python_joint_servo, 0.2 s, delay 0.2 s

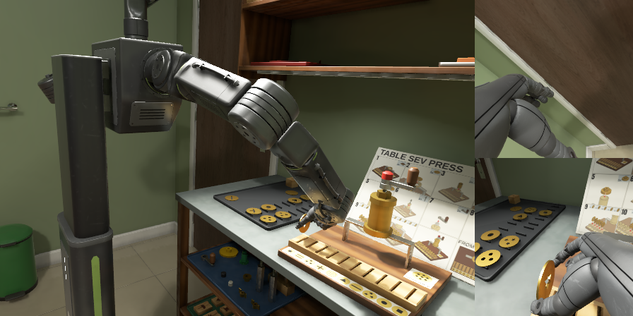R joints -15 82 -27 88 165 -35 -58, 379 -398 926, -7 66 -75, 99 11 0, 34, tips 13 7 105, 13 68 105, 5 38 52, -9 36 47, -19 35 43. L joints 116 130 -86 117 76 -63 10, 294 608 1241, 31 14 -94, -85 -40 -34, 81, tips 13 10 103, 18 -89 104, 3 -90 105, -11 -90 102, -24 -88 86. Torso joints 850. Base. Camera -287 -917 1304, 60 76 -24, 79 -60 6
right.servo_j([-0.259, 1.431, -0.474, 1.534, 2.874, -0.611, -1.005])
right.gripper.move(0.034)
right.move_thumb(0.013, 0.007, 0.105)
right.move_index(0.013, 0.068, 0.105)
right.move_middle(0.005, 0.038, 0.052)
right.move_ring(-0.009, 0.036, 0.047)
right.move_little(-0.019, 0.035, 0.043)
left.servo_j([2.026, 2.273, -1.495, 2.048, 1.327, -1.101, 0.175])
left.gripper.move(0.081)
left.move_thumb(0.013, 0.010, 0.103)
left.move_index(0.018, -0.089, 0.104)
left.move_middle(0.003, -0.090, 0.105)
left.move_ring(-0.011, -0.090, 0.102)
left.move_little(-0.024, -0.088, 0.086)
torso.move(0.850)
base.move(0.000, 0.000, 0.000)

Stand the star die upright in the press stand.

right.servo_j([-0.448, 1.347, -0.254, 1.473, 2.840, -0.692, -0.976])
right.gripper.move(0.018)
right.move_thumb(0.014, 0.018, 0.105)
right.move_index(0.014, 0.057, 0.104)
right.move_little(-0.018, 0.035, 0.044)
left.servo_j([2.027, 2.275, -1.500, 2.049, 1.325, -1.097, 0.175])
torso.move(0.851)
